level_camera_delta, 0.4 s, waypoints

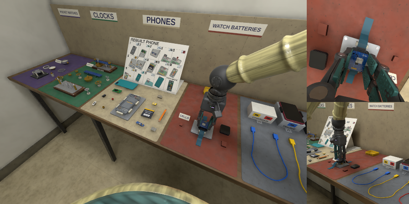R 238 457 375, 0 100 -1, -90 1 44, 33. Base. Camera 515, 0 67 75, 100 0 0

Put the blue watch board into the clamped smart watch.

R501507500500501500495 B500500500
